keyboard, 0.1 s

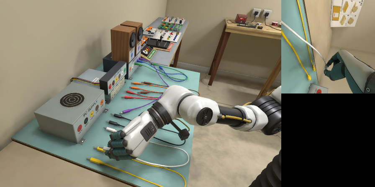R -56 391 282, -82 56 14, -22 -7 -97, 0, tips 14 36 124, 16 57 125, 6 45 64, -10 42 57, -22 42 52. Base. Camera 464, 4 59 81, 100 -6 0

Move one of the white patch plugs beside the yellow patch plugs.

> d2 f2 e1 x1
